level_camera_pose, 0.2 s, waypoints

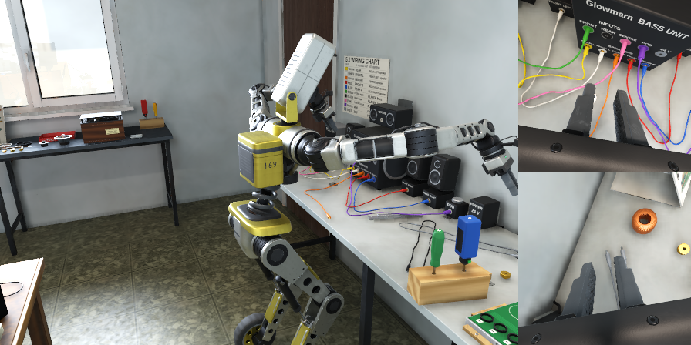R 772 488 1162, 44 82 -36, -64 0 -77, 23. L 315 417 1780, 52 82 24, 41 0 -91, 23. Base. Camera 698, -1 33 95, 100 4 0
R693622540544582464436500423023 L579604695552582524541500409023 B500500500

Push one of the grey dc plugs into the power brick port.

R693634541544582464437500423023
